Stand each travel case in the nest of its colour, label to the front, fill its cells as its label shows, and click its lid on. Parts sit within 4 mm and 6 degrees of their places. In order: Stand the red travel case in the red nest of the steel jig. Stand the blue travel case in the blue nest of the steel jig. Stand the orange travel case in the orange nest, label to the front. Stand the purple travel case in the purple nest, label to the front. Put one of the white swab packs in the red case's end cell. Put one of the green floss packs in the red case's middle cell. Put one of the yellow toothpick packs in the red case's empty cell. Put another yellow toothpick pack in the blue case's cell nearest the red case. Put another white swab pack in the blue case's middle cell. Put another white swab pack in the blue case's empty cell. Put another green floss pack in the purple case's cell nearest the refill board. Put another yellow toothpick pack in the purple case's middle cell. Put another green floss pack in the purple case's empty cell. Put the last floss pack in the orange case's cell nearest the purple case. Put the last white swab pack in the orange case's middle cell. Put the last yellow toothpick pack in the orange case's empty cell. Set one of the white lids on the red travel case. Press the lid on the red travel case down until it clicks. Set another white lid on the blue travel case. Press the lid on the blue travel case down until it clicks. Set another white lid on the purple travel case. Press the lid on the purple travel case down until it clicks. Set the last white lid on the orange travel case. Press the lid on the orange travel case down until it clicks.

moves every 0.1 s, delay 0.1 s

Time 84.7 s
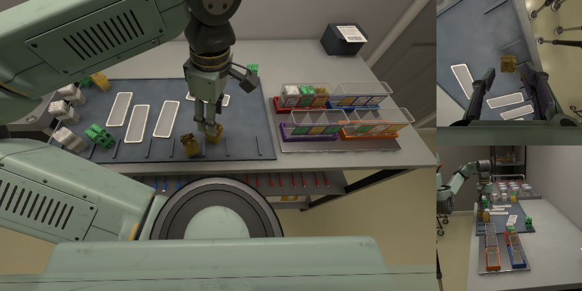C561 R495578315500600500462500408055e418538273 E499560

R500503500
R500510500
R500514500
R500515500
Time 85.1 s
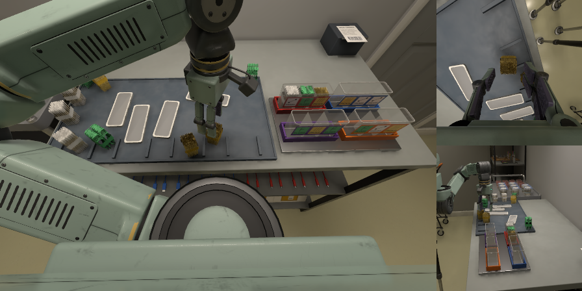C560 R495581315500600500462500408055e417539273 E499560

R500513501
R500509500
R500505500
hold
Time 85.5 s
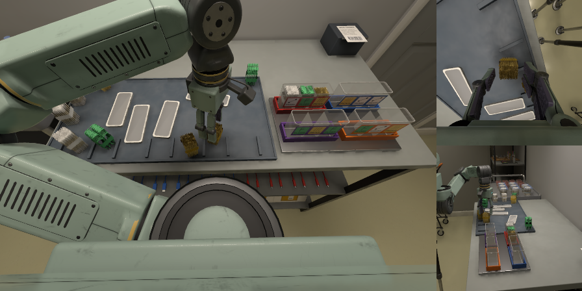C561 R495586315500600500462500408055e416542274 E499560

hold
R500500500500500500481
hold
hold
hold
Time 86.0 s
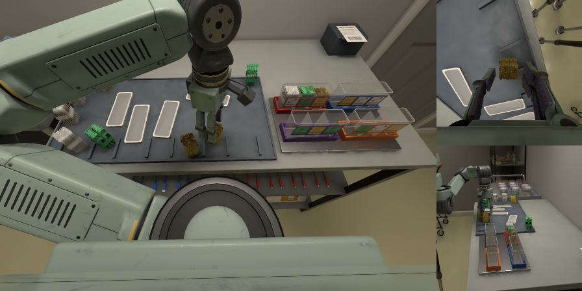C561 R495586315500600500462500408052e416542274 E499560

hold
hold
R501499500
R501492500
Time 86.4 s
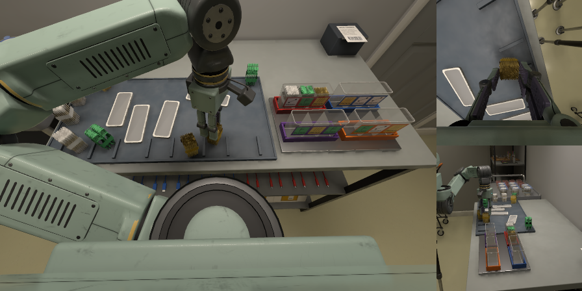C561 R495586315500600500462500408038e416542274 E499560

R503482501
R510470504500501500500
R519463506500503500500
R530464510500507500500
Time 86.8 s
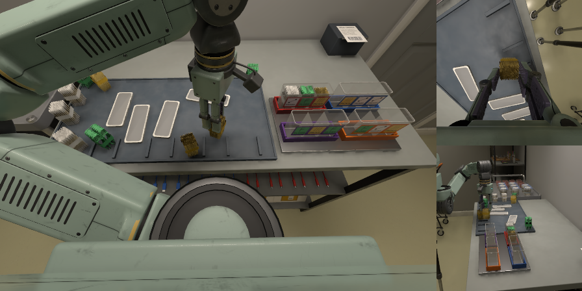C560 R498577316500600500461500408038e418538276 E499560

R537471512500512500500e529474533
R542478514500516500500e533477537
R545484515500518500500e535491547
R546489515500518500500e537502552
